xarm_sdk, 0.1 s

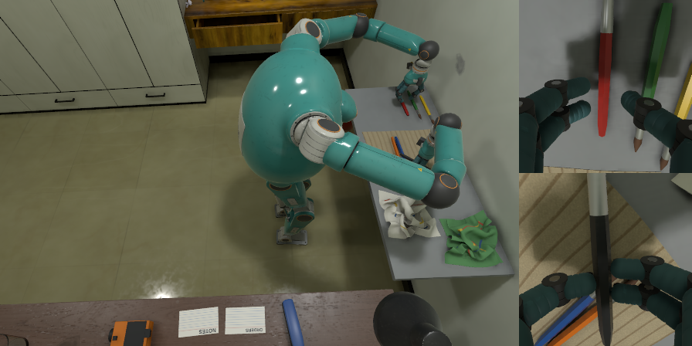R 451 -130 872, 0 0 -100, -67 -74 1, 10, tips 0 -16 129, 12 12 130, -12 11 131. L 509 230 876, 1 -2 -100, 100 5 1, 26, tips 0 22 145, 12 -21 147, -12 -21 146. Base. Camera -124 -741 1840, -3 53 -85, 100 -2 -5
right.set_servo_cartesian([451.5, -129.5, 872.3, 179.7, 0.0, -42.3])
right.set_gripper_position(68)
right.move_thumb(0.0, -15.6, 128.8)
right.move_index(11.5, 11.7, 130.4)
right.move_middle(-11.5, 11.4, 130.7)
left.set_servo_cartesian([508.6, 230.5, 875.5, 179.6, 1.2, 92.6])
left.set_gripper_position(176)
left.move_thumb(0.0, 22.4, 145.4)
left.move_index(11.5, -21.0, 146.5)
left.move_middle(-11.5, -20.5, 146.3)
base.move(0.0, 0.0, 0.0)

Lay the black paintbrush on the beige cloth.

right.set_servo_cartesian([440.4, -113.6, 872.2, 179.7, 0.0, -50.3])
right.set_gripper_position(0)
right.move_thumb(0.0, -12.4, 127.3)
right.move_index(11.5, 9.5, 129.4)
right.move_middle(-11.5, 8.7, 129.6)
left.set_servo_cartesian([508.6, 230.5, 875.4, 179.6, 1.2, 92.6])
left.set_gripper_position(178)
left.move_thumb(0.0, 22.8, 145.8)
left.move_index(11.5, -21.1, 146.2)
left.move_middle(-11.5, -20.9, 146.4)
